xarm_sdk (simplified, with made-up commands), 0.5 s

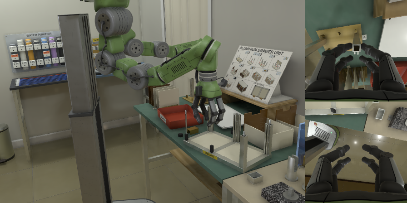R 406 -452 235, 0 0 -100, 54 -84 0, 29, tips 18 -23 147, 18 23 147, -18 23 147, -18 -23 146. L 569 426 138, 0 0 -100, 18 -98 0, 17, tips 18 17 147, 18 -16 147, -18 -15 146, -18 17 147. Base. Camera 186 -1393 621, 3 95 -30, 100 -5 -6
right.set_servo_cartesian([406.4, -452.2, 235.3, 179.8, -0.1, 32.6])
right.set_gripper_position(198)
right.move_thumb(18.4, -22.7, 146.9)
right.move_index(18.4, 22.7, 147.2)
right.move_middle(-18.4, 22.7, 146.7)
right.move_ring(-18.4, -23.1, 146.3)
left.set_servo_cartesian([568.9, 425.6, 138.0, -180.0, -0.2, 10.4])
left.set_gripper_position(115)
left.move_thumb(18.4, 17.2, 146.8)
left.move_index(18.4, -15.9, 146.7)
left.move_middle(-18.4, -15.0, 146.5)
left.move_ring(-18.4, 16.7, 146.8)
base.move(0.0, 0.0, 0.0)

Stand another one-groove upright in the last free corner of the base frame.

right.set_servo_cartesian([406.6, -452.1, 235.2, 179.8, -0.1, 32.6])
right.set_gripper_position(201)
right.move_thumb(18.4, -22.5, 146.9)
right.move_index(18.4, 22.8, 147.1)
right.move_middle(-18.4, 22.8, 146.6)
right.move_ring(-18.4, -22.7, 146.3)
left.set_servo_cartesian([569.0, 426.2, 153.2, -180.0, -0.2, 10.4])
left.set_gripper_position(0)
left.move_thumb(18.4, -7.3, 134.3)
left.move_index(18.4, 19.9, 126.6)
left.move_middle(-18.4, 18.0, 129.0)
left.move_ring(-18.4, -16.3, 129.2)
base.move(0.1, 0.2, 0.0)
